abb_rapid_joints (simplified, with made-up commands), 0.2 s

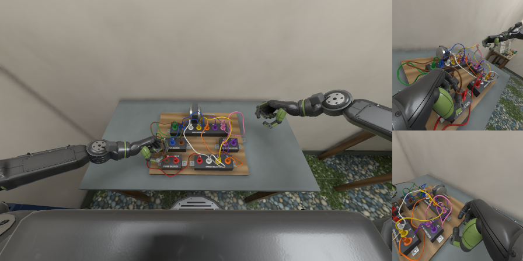R joints 80 79 -95 103 128 -41 -10, 429 -263 152, -25 54 -80, 91 40 -1, 12, tips 17 28 106, 17 66 108, 6 44 74, -10 41 66, -21 39 60. L joints 45 75 -85 122 140 -16 -24, 307 121 88, -33 -76 -57, -91 41 -2, 2, tips 18 -34 107, 18 -57 108, 7 -46 61, -10 -44 55, -22 -43 50. Torso joints 432. Base. Head 0 56. Camera 92 0 589, 56 0 -83, 0 -100 0
T_ROB_R: MoveAbsJ [80.1,78.6,-95.3,103.5,128.2,-41.2,-10.2], v10, fine, tool0;
T_ROB_R: g_MoveTo 11.5;
T_ROB_R: Set_thumb [17.5,28.1,106.5];
T_ROB_R: Set_index [17.4,65.7,107.8];
T_ROB_R: Set_middle [6.4,43.6,74.2];
T_ROB_R: Set_ring [-9.9,40.7,65.8];
T_ROB_R: Set_little [-21.0,39.0,59.5];
T_ROB_L: MoveAbsJ [45.0,74.9,-85.1,122.2,140.5,-15.6,-23.8], v10, fine, tool0;
T_ROB_L: g_MoveTo 2.5;
T_ROB_L: Set_thumb [18.3,-33.6,107.2];
T_ROB_L: Set_index [18.4,-56.5,108.2];
T_ROB_L: Set_middle [6.5,-45.7,61.4];
T_ROB_L: Set_ring [-9.8,-43.6,55.0];
T_ROB_L: Set_little [-22.1,-42.6,49.7];
Set_torso [432.2];
Set_base [0.0,0.0,0.0];
Set_head [0.1,56.1];

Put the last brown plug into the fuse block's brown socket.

T_ROB_R: g_MoveTo 11.9;
T_ROB_R: Set_thumb [16.8,27.5,106.8];
T_ROB_R: Set_index [16.9,66.1,108.3];
T_ROB_R: Set_middle [6.3,43.6,74.3];
T_ROB_R: Set_ring [-9.9,40.7,65.9];
T_ROB_R: Set_little [-21.4,38.9,59.2];
T_ROB_L: MoveAbsJ [44.2,75.3,-84.9,122.8,140.6,-15.3,-24.4], v30, fine, tool0;
T_ROB_L: g_MoveTo 0.0;
T_ROB_L: Set_thumb [19.4,-48.7,98.5];
T_ROB_L: Set_index [21.8,-42.4,99.7];
T_ROB_L: Set_middle [6.6,-45.8,61.2];
T_ROB_L: Set_ring [-9.9,-43.7,54.9];
T_ROB_L: Set_little [-21.8,-42.0,50.3];
Set_base [0.1,0.0,0.0];
Set_head [0.1,55.9];
